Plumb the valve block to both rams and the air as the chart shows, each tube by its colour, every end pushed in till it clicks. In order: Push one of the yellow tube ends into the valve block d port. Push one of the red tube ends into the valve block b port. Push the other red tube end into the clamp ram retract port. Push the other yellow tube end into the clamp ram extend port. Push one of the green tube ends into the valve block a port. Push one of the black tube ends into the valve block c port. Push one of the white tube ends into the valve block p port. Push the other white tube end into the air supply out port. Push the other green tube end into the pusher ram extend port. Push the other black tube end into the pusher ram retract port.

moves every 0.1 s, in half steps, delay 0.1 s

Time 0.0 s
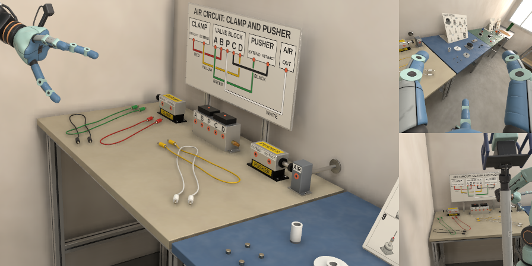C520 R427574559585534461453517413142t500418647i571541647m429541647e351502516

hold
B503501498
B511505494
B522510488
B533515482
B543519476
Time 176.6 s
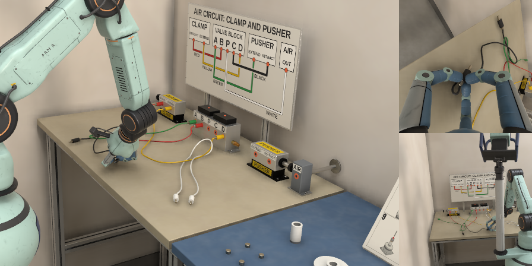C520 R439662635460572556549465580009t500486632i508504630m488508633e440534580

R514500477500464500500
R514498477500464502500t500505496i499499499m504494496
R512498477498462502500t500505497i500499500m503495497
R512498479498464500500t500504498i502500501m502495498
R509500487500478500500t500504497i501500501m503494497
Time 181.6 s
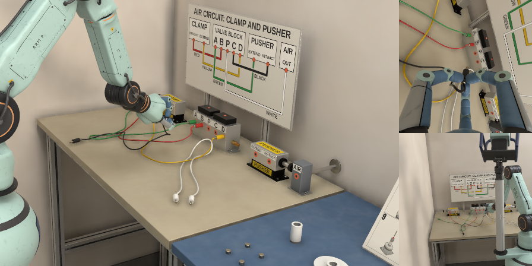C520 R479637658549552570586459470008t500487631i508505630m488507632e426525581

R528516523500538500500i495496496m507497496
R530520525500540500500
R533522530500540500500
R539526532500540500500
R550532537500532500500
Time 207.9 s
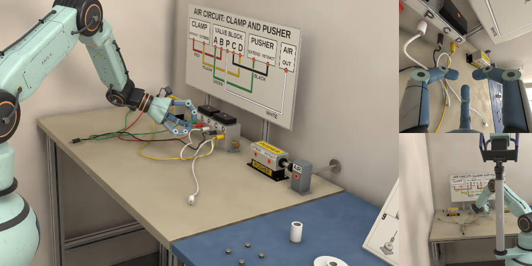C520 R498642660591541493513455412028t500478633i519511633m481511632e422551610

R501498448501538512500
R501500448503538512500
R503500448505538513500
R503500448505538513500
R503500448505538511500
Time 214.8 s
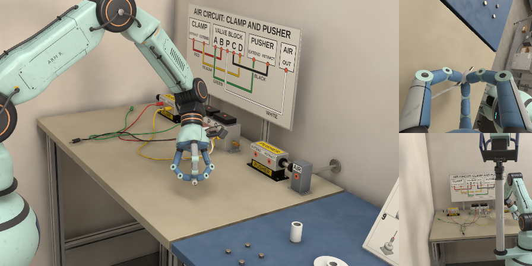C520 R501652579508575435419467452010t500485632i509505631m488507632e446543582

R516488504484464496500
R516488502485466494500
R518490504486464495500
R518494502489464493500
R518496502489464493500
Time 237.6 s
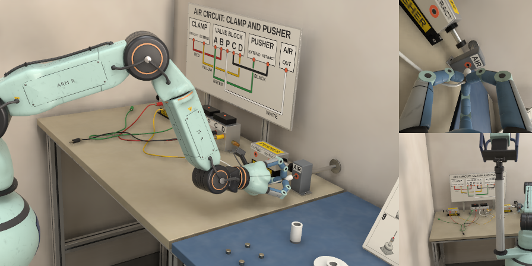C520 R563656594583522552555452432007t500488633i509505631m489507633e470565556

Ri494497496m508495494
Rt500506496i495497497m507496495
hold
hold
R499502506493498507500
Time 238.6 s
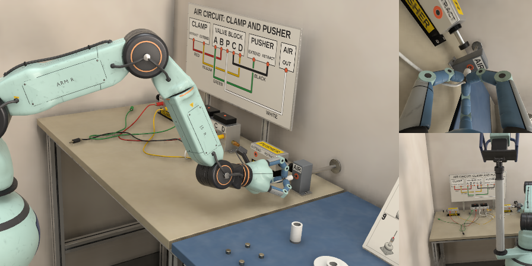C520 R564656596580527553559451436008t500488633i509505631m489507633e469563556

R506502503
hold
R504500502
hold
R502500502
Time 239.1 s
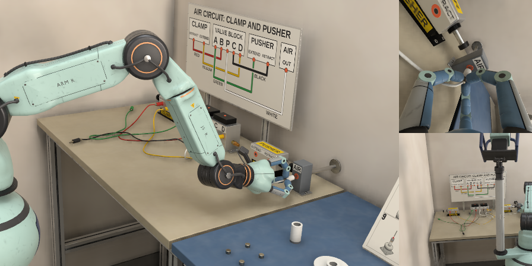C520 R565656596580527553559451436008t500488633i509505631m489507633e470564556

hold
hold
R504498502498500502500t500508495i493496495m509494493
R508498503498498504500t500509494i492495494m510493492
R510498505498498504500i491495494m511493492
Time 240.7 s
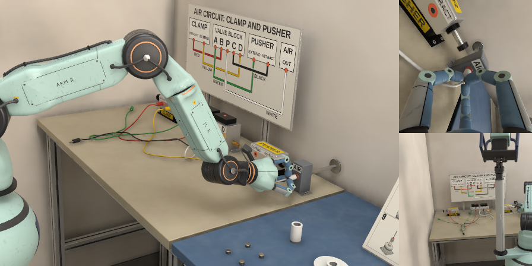C520 R566656597579531553561452437007t500488633i509505631m488507633e470564556

R525498515
R525500515
hold
R511500507
R506500505
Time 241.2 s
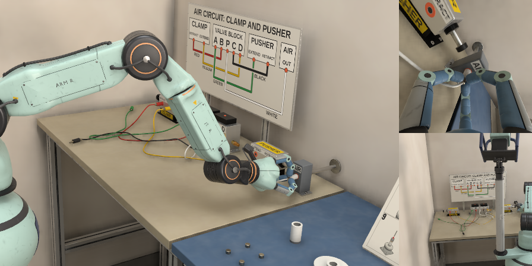C520 R567656598579531553561452437008t500488633i509505630m488507633e470565557

R500500500
R496500498
hold
R496502498t500518486i481489483m522487480
Rt500516488i484490486m520488483
Rt500517486i481489483m522487480
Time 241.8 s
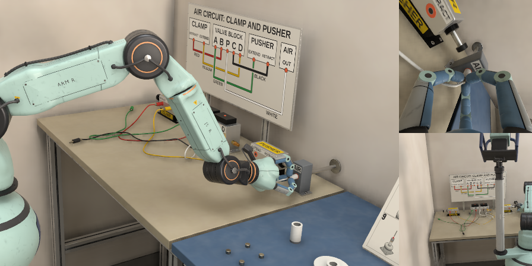C520 R567656598579530554561452437007t500488634i509505631m489507634e470564556

Rt500518485i480488482m523486479
R500500500t500512489i486492488m517489485
Rt500501495i498499496m505496494
Rt500493498i507504500m496502498
Rt500492499i509505501m494503499
R496498498t500492501i510506503m493504500
R494494495500500502500t500494501i505503502m496502501
R491488493497500506500
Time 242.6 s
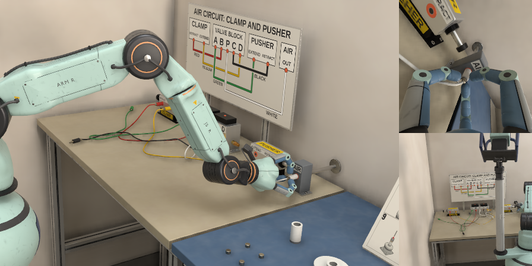C520 R567656597579530553561452437021t500481632i516509632m484509632e469564556

R487480493493500511500i499500500
R485466492490500517500
R479458490488500519500t500499500i501501500m498501500
R457456491491500513500t500500499i502501500
R434458499497498506500
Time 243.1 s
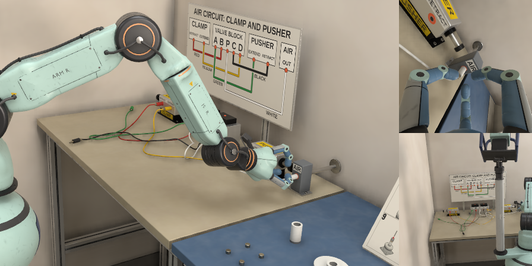C520 R563649595575542551566455440026t500478633i517510633m482510633e465552555

R418464517502492498500t500501500
R410472535505486494500
R409480547507482493500
R412486553507478491500
R411490559507476491500
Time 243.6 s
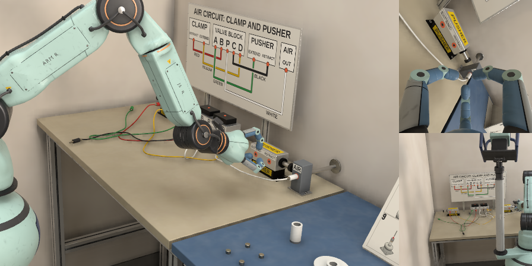C520 R541640601571541557570455445028t500478633i519511633m481511633e455538557

R413492561507476493500
R415494563504474496500
R417494566502474498500
R418494568500474500500
R418496568498474504500
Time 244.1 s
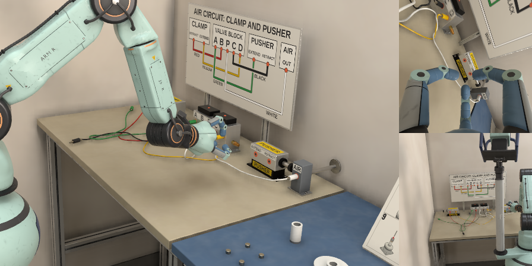C520 R517638617559535573578453460028t500478633i519511633m481511633e450534562

R418498570493474505500
R422496572489476507500
R424496572487478507500
R424496570485478508500
R424498572481478510500
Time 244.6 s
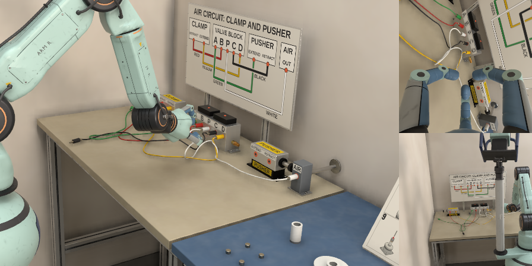C520 R495637636540542581587454481028t500478633i519511633m481511633e441529569

R426498575479478510500
R425498579477480508500
R428498577477482508500
R430498577479482506500
R429498581481484506500
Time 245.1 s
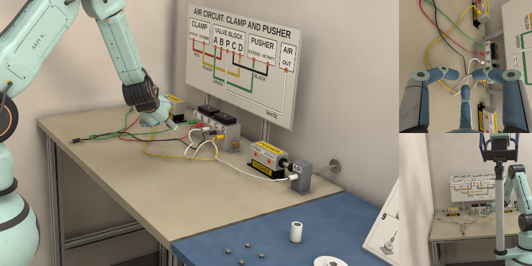C520 R474637656521561577591460506028t500478633i519511633m481511633e429524576

R431500581483488504500
R433500583488490503500
R435500586
R441498580498498502500
R465500549
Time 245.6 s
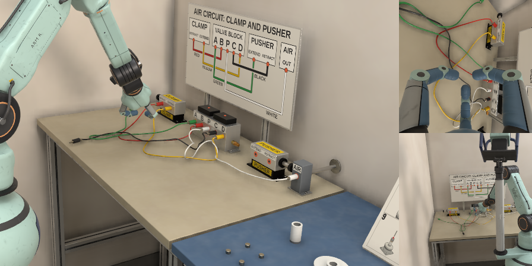C520 R455637678512571570591464521028t500478633i519511633m481511633e421525585

hold
hold
hold
hold
B501503500
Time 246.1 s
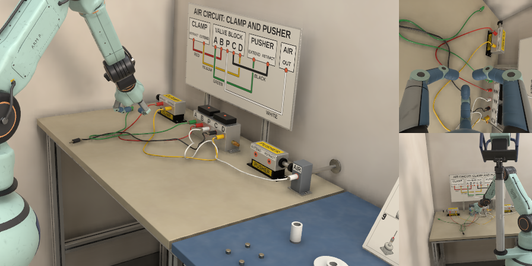C520 R450637684511571570591465521028t500478633i519511633m481511633e419526589

B503507500
B504513500
B505518500
B507522500
R498500502 B508526500
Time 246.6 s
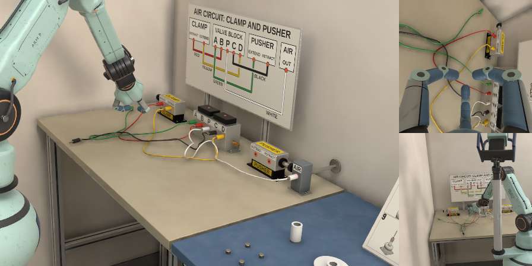C520 R449637689511571570591465521028t500478633i519511633m481511633e417526594

B509529500
B510532499
B511535499
B511536500
B512537500
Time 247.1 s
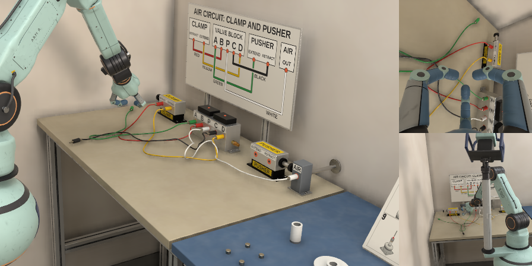C520 R445637705511571570591465521028t500478633i519511633m481511633e413526610

B512537500
B511536500
B510535500
B510533500
B509529500
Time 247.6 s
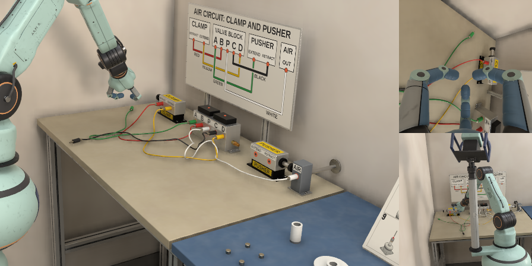C520 R439637725511571570591465521028t500478633i519511633m481511633e407526630

B508526499
B507522499
B506518500
B504513500
B502508500
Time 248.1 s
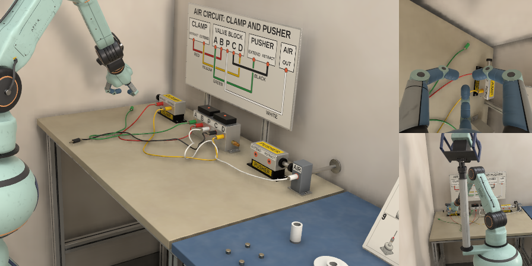C520 R435637739512571569591465521028t500478633i519511633m481511633e403526643

hold
hold
hold
hold
hold
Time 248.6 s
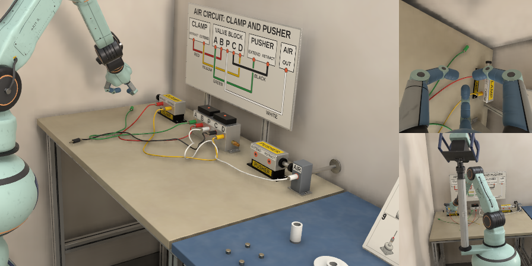C520 R435637740512571570591465521028t500478633i519511633m481511633e403526645

R500482504501500494500
R499466508499502488500
R501474514494502483500
R502494522490500485500
R501508526487498489500
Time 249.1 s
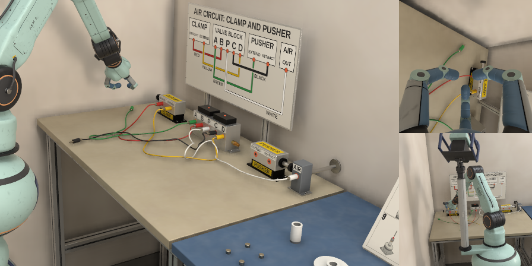C520 R435632742518571568588458521028t500478633i519511633m481511633e400524644

R505510527487498491500
R504510523489500493500
R502512520490498497500
R502512518492496501500
R504514523492494503500e508520519
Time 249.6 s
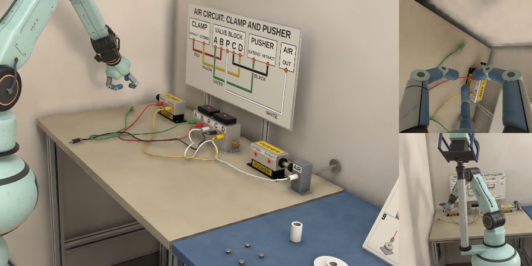C520 R435636748522576561584454527028t500478633i519511633m481511633e399528650

R511518531489492507500
R499532532489488513500
R498508540497486514500
R506540537496486516500
R510546541500484516500
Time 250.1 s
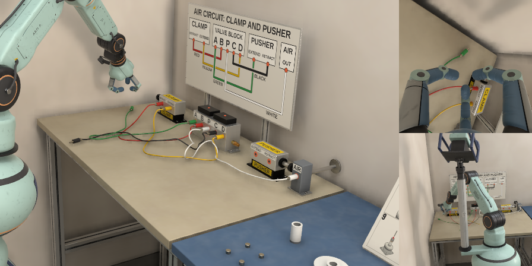C520 R435641755513582556585462536028t500478633i519511633m481511633e402536656

R504550541505486513500
R502556540507488511500
R501542528505492507500
R503520512
hold
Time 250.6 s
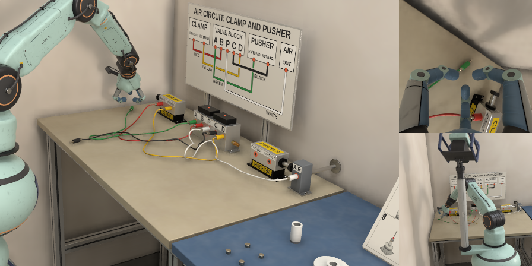C520 R436655765497581558584471545028t500478633i519511633m481511633e409551665

hold
R501512510500504502500
R504526523500508502500
R503532526500508500500
R503530524500508498500
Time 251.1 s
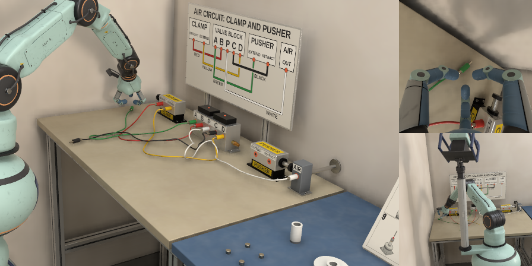C520 R437657768498581558586471543028t500478633i519511633m481511633e409555667

R502528518
R501528512
R499524508
R500516504
R500508502
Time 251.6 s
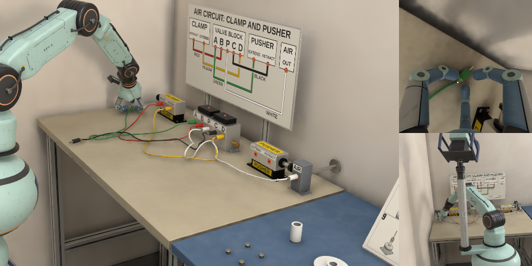C520 R437665772501581558587471540028t500478633i519511633m481511633e409563670

R500502500
hold
hold
R500500500500502500500t500505500i496497500m504498500
R500498500500504500500
R500500500i496497500m504498500
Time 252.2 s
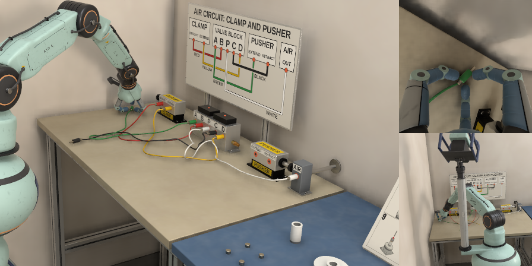C520 R437666772501581558587471539026t500479633i519511633m481511633e409563671

R500506500t500504500i495497500m504497500
R500508500i495498500m504497500
R500508500t500504500i495498500m504497500
R502508500t500504500i495497500m501500500
R502510500t500501499i497498498m502499498
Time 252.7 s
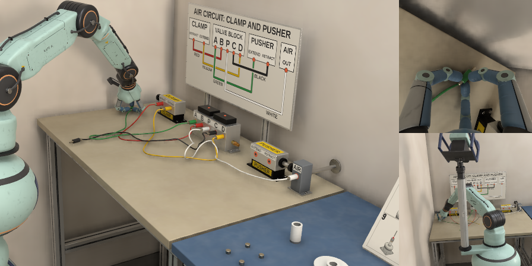C520 R437667772502581559588471538013t500485633i512507633m487507633e409564671

R502512502t500502497i494497496m505497496
hold
R500512500i495497497
hold
R500508500
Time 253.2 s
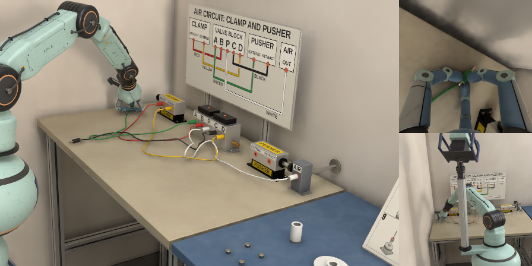C520 R437667773502581559588471538012t500485632i511506631m487508632e409564671

R500506500t500504498m506496496
R500500500
R500494500t500505497i496499499m507494495
R500482500t500506496m507493494
R500472500t500504497i499500501m505494496
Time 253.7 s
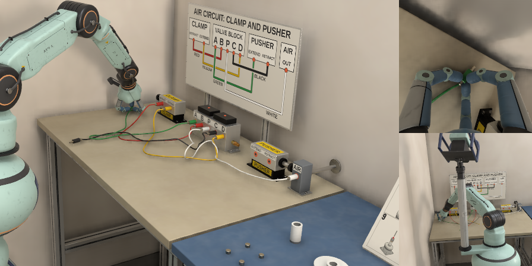C520 R437666772502581558588471538010t500486632i509505630m488508632e409563671

R500462500m504495496
R500458500
R500470500m503496497
hold
hold
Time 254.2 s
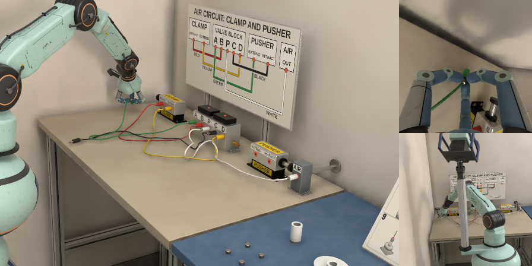C520 R437658772502581558588470538008t500487631i509506632m489506632e408558669

hold
R497484492506514501500
R494468483514530501500
R494462477516536502500i498498498m504497497
R496464477514536499500i497498498
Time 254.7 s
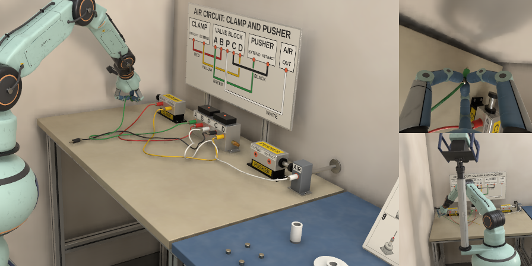C520 R437654771508578562591469527008t500487631i509506632m489505631e406553667

R496464477512536497500t500504498i496497498m505496496
R497468476512536497500t500505497i496497497m506496495
R499470474513536495500
R499472474511536493500
R501476472511536493500m506496496
